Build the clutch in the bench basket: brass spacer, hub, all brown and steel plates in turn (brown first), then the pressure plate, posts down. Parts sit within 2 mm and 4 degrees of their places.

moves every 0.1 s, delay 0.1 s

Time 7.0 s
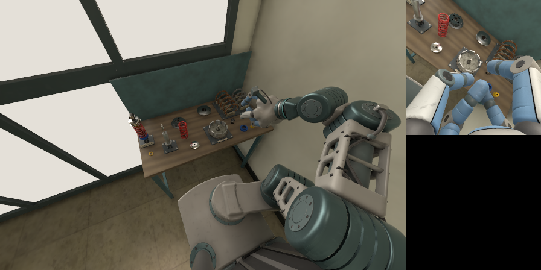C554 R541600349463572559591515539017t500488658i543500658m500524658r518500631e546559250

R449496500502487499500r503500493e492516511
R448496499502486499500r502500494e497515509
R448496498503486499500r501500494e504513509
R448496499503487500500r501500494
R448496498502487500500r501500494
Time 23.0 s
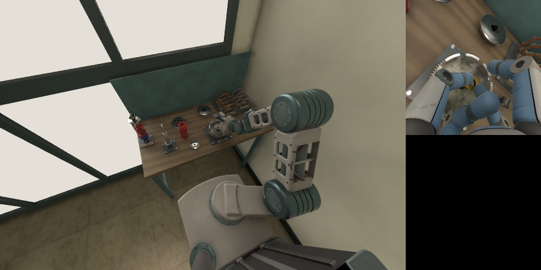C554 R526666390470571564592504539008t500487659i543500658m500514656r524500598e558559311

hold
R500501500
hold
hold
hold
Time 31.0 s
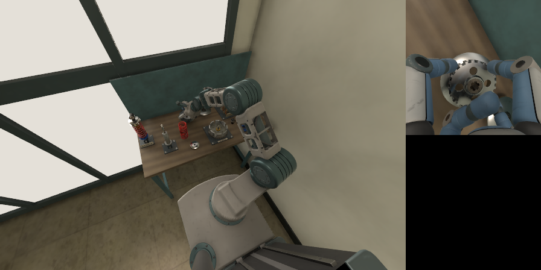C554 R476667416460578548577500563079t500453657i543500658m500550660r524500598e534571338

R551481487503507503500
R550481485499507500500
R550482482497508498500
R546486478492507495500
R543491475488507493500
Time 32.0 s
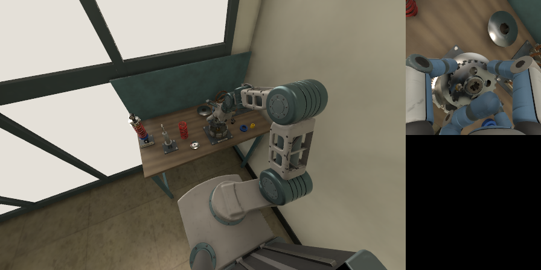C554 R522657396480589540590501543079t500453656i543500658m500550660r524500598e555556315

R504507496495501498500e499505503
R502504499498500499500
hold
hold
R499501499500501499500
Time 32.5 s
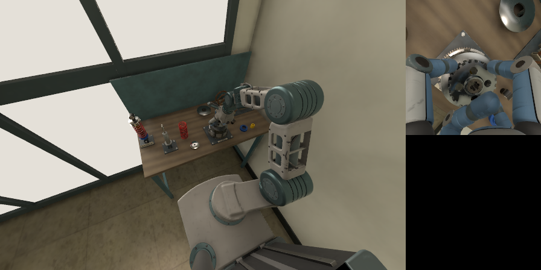C554 R526661392486594530592501540079t500453656i543500658m500550660r524500598e555557317

R499504499501501498500
R498507499501501498500
R498509499501501498500
R499510500
R499511500
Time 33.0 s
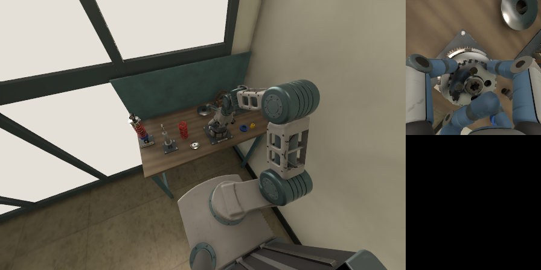C554 R525663391489594531592498539079t500453656i543500658m500550660r524500598e553558318

R500511499
R501509500
R500507500
R500504500
R500502500
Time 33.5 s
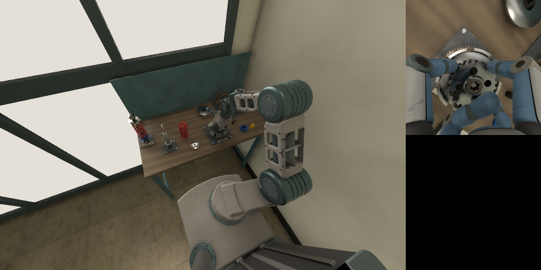C554 R525669392490594532592497539079t500453656i543500658m500550660r524500598e552560321

hold
hold
hold
Rt500479500i493500502m500517500
Rt500471499m500519500
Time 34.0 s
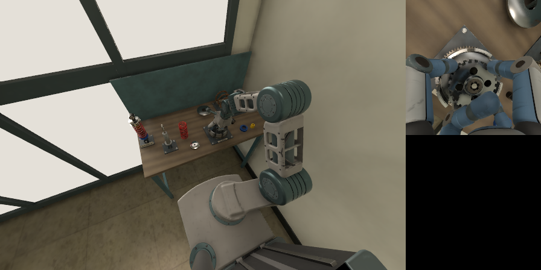C554 R525670392490594532592497539079t500453656i543500658m500550660r524500598e552560321

Rt500468499i492500502
Rt500468497i489500500m500519499
Rt500500499i488500499m500518499
Rt500514501i487500498m500518498
Rt500518502m500518498
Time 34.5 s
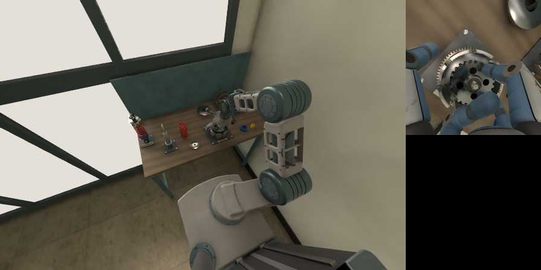C554 R525669391489594532592497539120t500419655i531500659m500557660r524500598e552560321

Rt500512502
Rt500505501m500499499
Rt500501501m500492500
Rt500499500m500491500
Rm500492499
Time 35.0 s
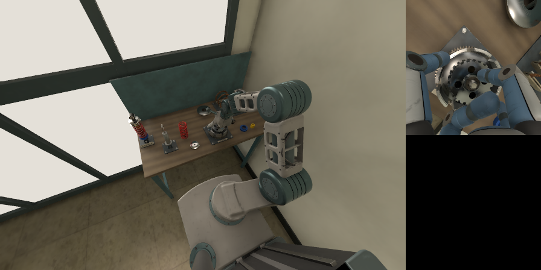C554 R525669392490594532592497539114t500437657i522500658m500570659r524500598e552560321

hold
R500498500
R500495500
R502490501502496499500
R505485504507489498500
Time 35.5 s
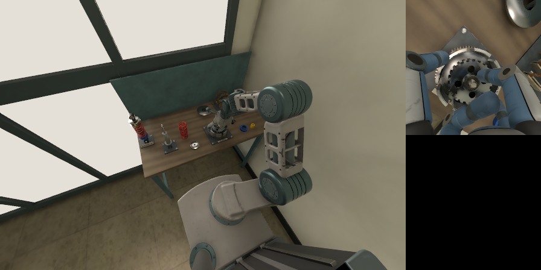C554 R525668392490594532592497539107t500436657i522500658m500562658r524500598e552559320

R509479507513479496500
R513476510519469493500
R517476514524462490500
R520480516526458487500
R521485518526456482500
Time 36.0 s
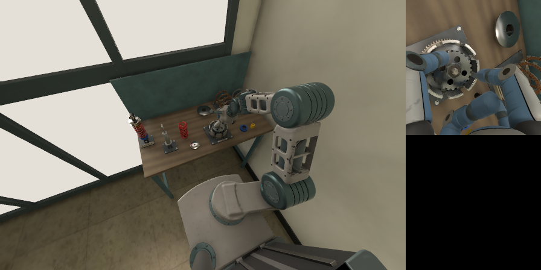C554 R530658397481585549566474570107t500436657i522500658m500562658r524500598e558556312

R521490520524456478500
R521495521522456476500e520514509
R522499522521455474500
R523502521522456472500
R522504522523457472500
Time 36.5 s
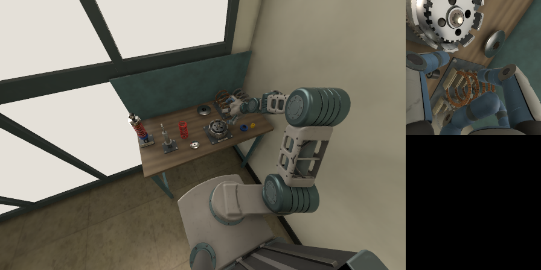C554 R541651407465572560483432572107t500436657i522500658m500562658r524500598e569559314

R521511522524457473500
R522517522525457473500e525532525
R521522521525461475500e524536523
R518523518523466478500
R514521514518473482500
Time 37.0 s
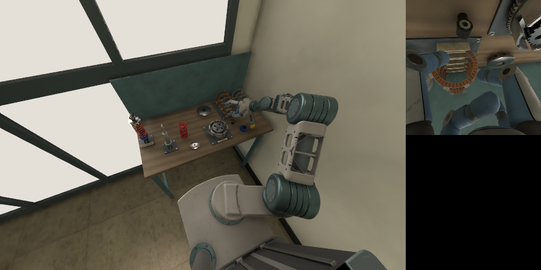C554 R551658418453567558422438508107t500436657i522500658m500562658r524500598e580574326

R509514510513482488500
R505508505508490493500
hold
hold
hold
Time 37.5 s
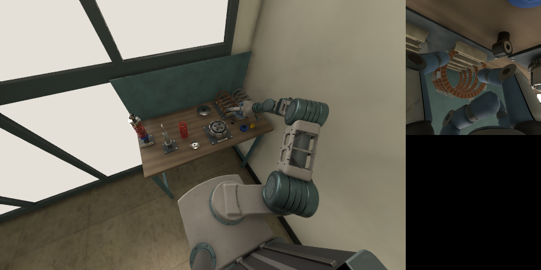C554 R556666423448564556415462464107t500436657i522500658m500562658r524500598e586583332

R499503502
R498507506
R496512510
R495514513500499500500
R495512512
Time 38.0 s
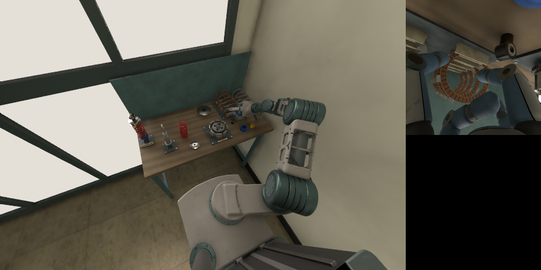C554 R555668426448564556415462465107t500436657i522500658m500562658r524500598e585585335

R496508510
R497503506
R499501504
hold
hold
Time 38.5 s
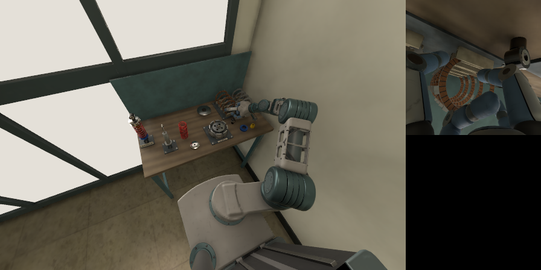C554 R554672430447564556415462464107t500436657i522500658m500562658r524500598e585589339

hold
Rt500506500m500485500
hold
Rt500506500m500485500
Rt500506500m500485499
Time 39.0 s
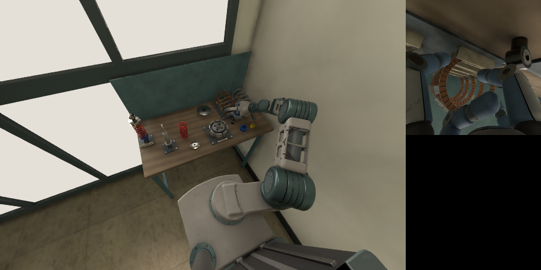C554 R554672430447564556415462464097t500440657i522500658m500556658r524500598e585589339

Rt500507501m500483498
Rt500508501
Rt500510500m500483497
Rt500511499
Rt500512498
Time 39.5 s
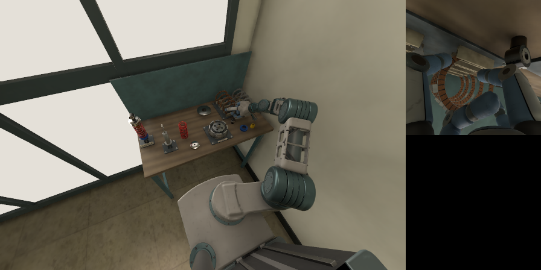C554 R554672430447564556415462464095t500441658i522500658m500554658r524500598e585589339

hold
hold
hold
R499498500
R499495500
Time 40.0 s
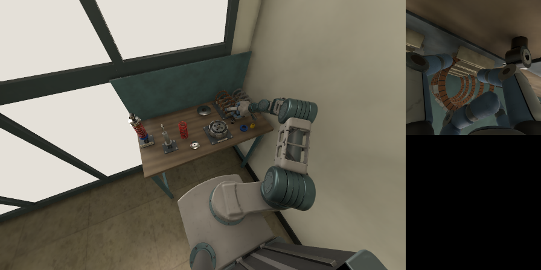C554 R554672430448564556415462464095t500442658i522500658m500555658r524500598e585589339

R499490500
R500485500
R500479498499502501500
R499475496497505503500
R495473491492511508500
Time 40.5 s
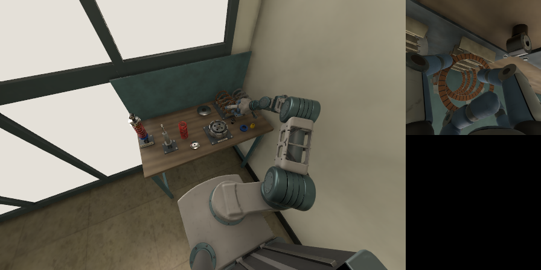C554 R554666430448564556415461465095t500442658i522500658m500555658r524500598e584585337

R492475487488517513500e492477482
R488479482483525518500e488476478
R485483478480530523500
R483488477478533525500
R483492478478535526500
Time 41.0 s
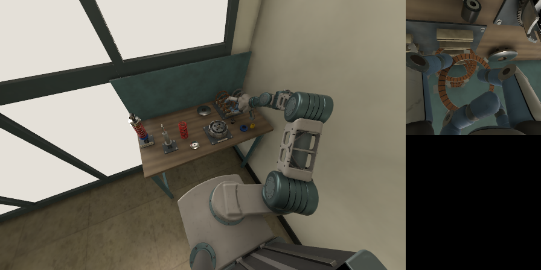C554 R550655424451565558421439501095t500442658i522500658m500555658r524500598e579572327

R483496478478535526500
R483499477478535526500
R483500477479535526500
R482501477480536527500e485487481
R483502477480537527500e485490481
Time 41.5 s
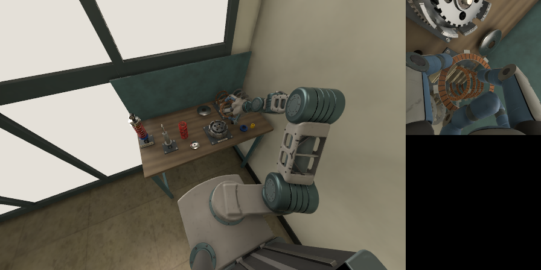C554 R540652410460568562485428568095t500442658i522500658m500555658r524500598e571561317

R484504477480537526500
R483507478480536524500
R482510479479536523500
R483513480479536522500
R486516481481535519500
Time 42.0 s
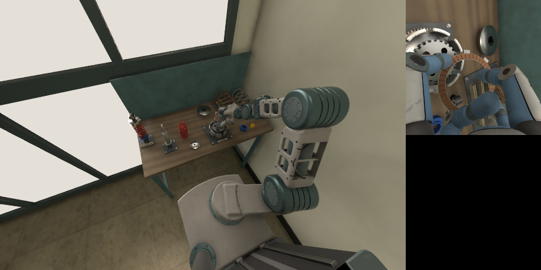C554 R531655398469573560561467572095t500442658i522500658m500555658r524500598e563556310

R489517485485528514500
R491516490489521510500
R495513494494512506500
R497509497498505503500
hold
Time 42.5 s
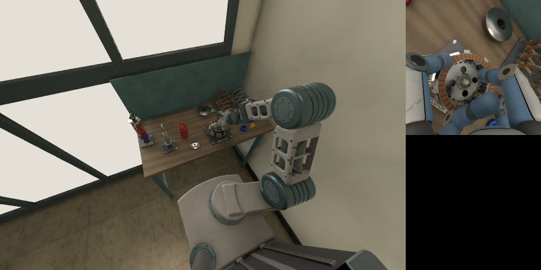C554 R526663392477581554591499542095t500442658i522500658m500555658r524500598e557555312

R500501500
hold
hold
R500502500501500500500
R500504500502500501500
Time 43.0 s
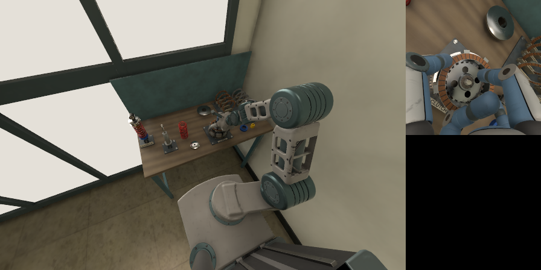C554 R526664391477581554592500540095t500442658i522500658m500555658r524500598e557556312

R500508500504500502500
R500510499505500502500
R500510499504500501500e498508502
R500507499503500500500
R501505499
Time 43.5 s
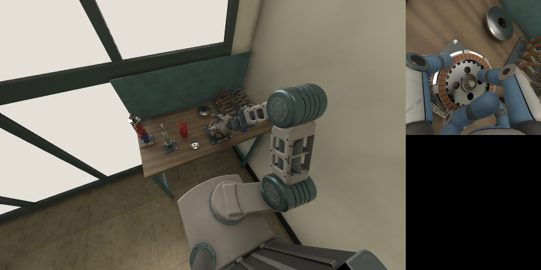C554 R526668391475577559592500539095t500442658i522500658m500555658r524500598e556558314

R500503500
hold
R500500500
hold
hold
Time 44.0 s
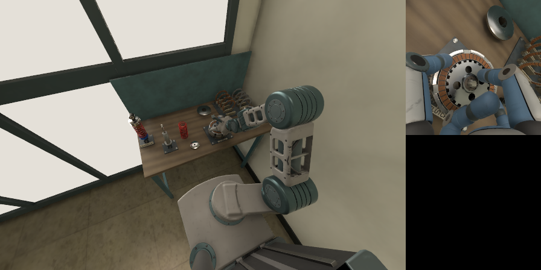C554 R526669391475576560592499539095t500442658i522500658m500555658r524500598e555559315

Rt500492500m500508500
Rt500488500m500512500
Rt500485499m500515499
Rt500496500m500506500
Rt500504500m500498500
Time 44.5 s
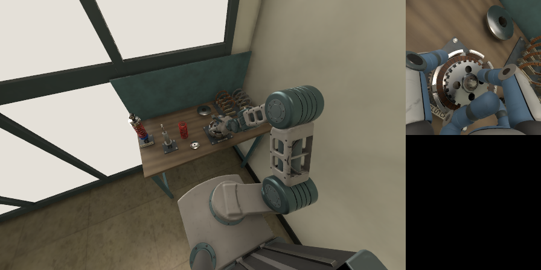C554 R526669391475576560592499539114t500432658i522500658m500564658r524500598e555559315

Rt500508501m500494500
Rt500506500m500494500
Rm500496499
hold
hold
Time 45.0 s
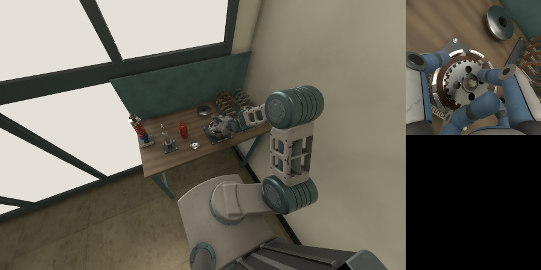C554 R526669391475576560592499539105t500437658i522500658m500561658r524500598e555559315

hold
R500497500
R501493501501499499500
R505486504503495497500
R510479508505490493500
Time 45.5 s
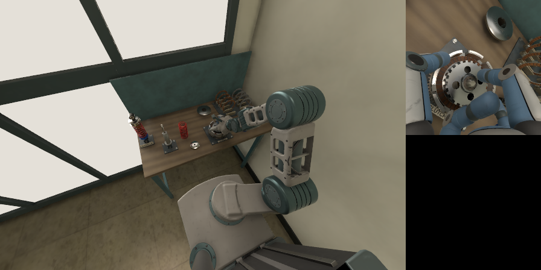C554 R526668391475576560592498540103t500438658i522500658m500559657r524500598e556559314

R517472514509482487500
R522468519513476482500
R527468523515471478500
R530472526517468474500
R532482528518466471500
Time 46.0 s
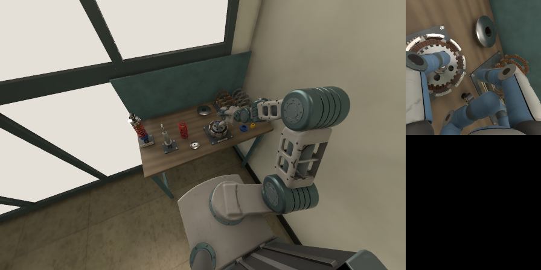C554 R534655398473572564573473562103t500438658i522500658m500559657r524500598e563555309

R534493528519466470500
R535504530519465468500
R536512531520465467500e523524525
R536517531520465466500e524529525
R537518530520465465500e525533525
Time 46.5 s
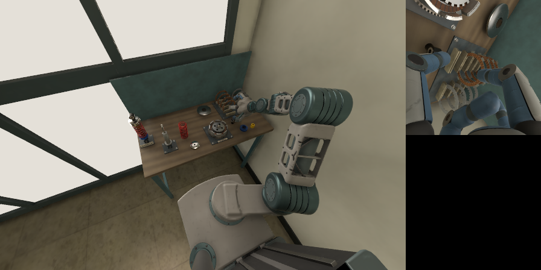C554 R553652415468566568491426567103t500438658i522500658m500559657r524500598e574562317

R536519531520465465500
R536519531521466465500
R536520530521466464500
R535519530520467464500
R532518528518470468500
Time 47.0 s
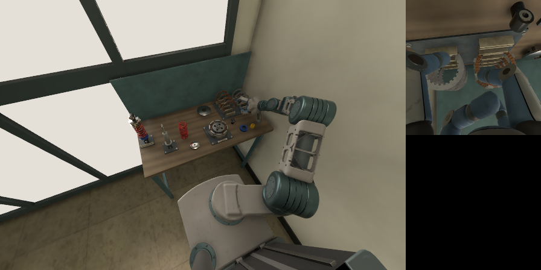C554 R573662431464562570419442509103t500438658i522500658m500559657r524500598e587580330

R527515524516475473500
R520511517512482480500
R512506511508489487500
R506503505504495494500
hold
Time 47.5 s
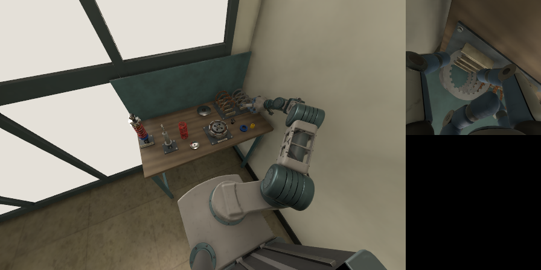C554 R585669442462561570408485463103t500438658i522500658m500559657r524500598e595595339

hold
R499499500500500500500
hold
hold
R499503502
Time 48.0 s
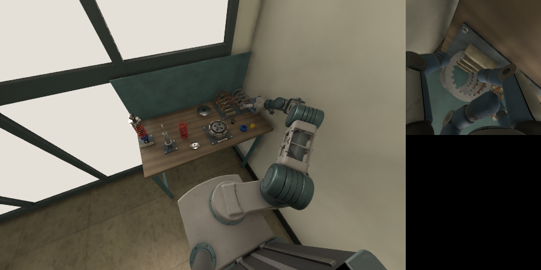C554 R586669443462561570409487462103t500438658i522500658m500559657r524500598e595596339

R497507504500500499500
R495511508
R494512510
R495510510
R497507508500500500500
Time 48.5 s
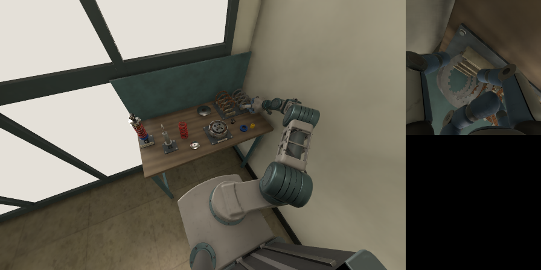C554 R584673445462561570409487461103t500438658i522500658m500559657r524500598e594599342

R497503506
hold
R499499501
R500499500
hold
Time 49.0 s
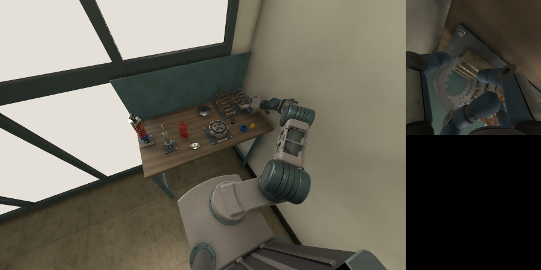C554 R583675448462561570409487461103t500438658i522500658m500559657r524500598e594601344

hold
Rt500513500m500490500
hold
Rm500490500
Rt500509500m500490500
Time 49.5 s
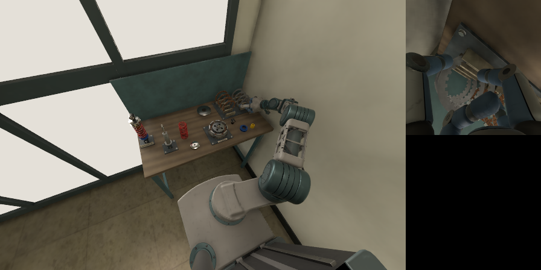C554 R583675448462561570409487461089t500446658i522500658m500554657r524500598e594601344

Rt500508499m500491500
Rt500508499m500491500
Rm500490500
Rt500508498m500490499
hold
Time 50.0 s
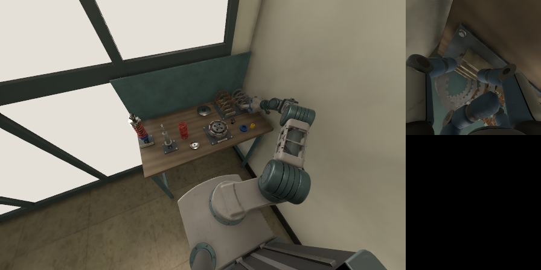C554 R583675448462561570409487461081t500451658i522500658m500551659r524500598e594601344

hold
R499498501t500508498
R499495501500500500500
R499489501
R499483500e499493496
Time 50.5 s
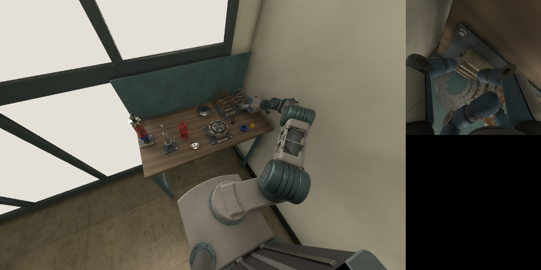C554 R583674448462561569409487461081t500451657i522500658m500551659r524500598e594601344

R499478498499502501500e498490493
R498476495497504504500e497484490
R492475489494509510500e494474487
R484478483491515516500
R477483477486522523500
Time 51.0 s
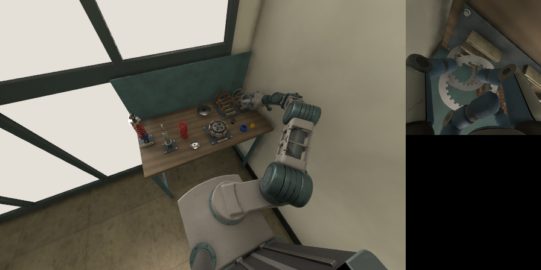C554 R582664447462561569408482465081t500451657i522500658m500551659r524500598e592592340

R472488473483527529500
R469492471481530531500
R468494470480531531500
R467496470480531531500
R467499470480531531500e480477482
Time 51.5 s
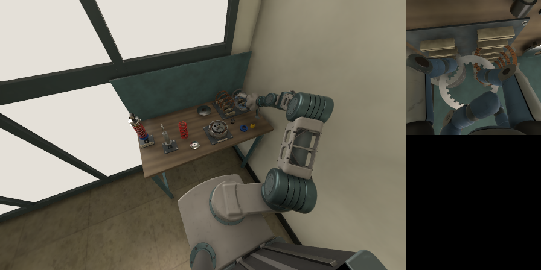C554 R567657432465564569428435524081t500452657i522500658m500551659r524500598e583575330

R468501470480532531500e480480481
R468501470479533530500e480482483
R467501471479533529500
R468500471480534528500
R469501472478535525500
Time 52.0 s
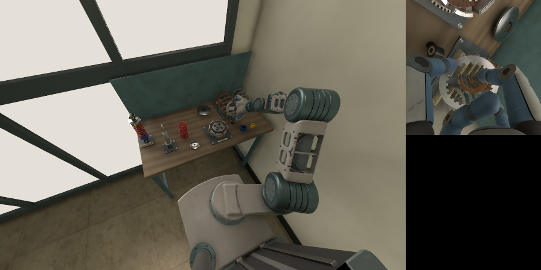C554 R550657416468570564499432573081t500452657i522500658m500551659r524500598e572564321

R469500474475534521500
R469500476472534516500
R471500477470535511500
R472501479470535507500
R474503481472534504500
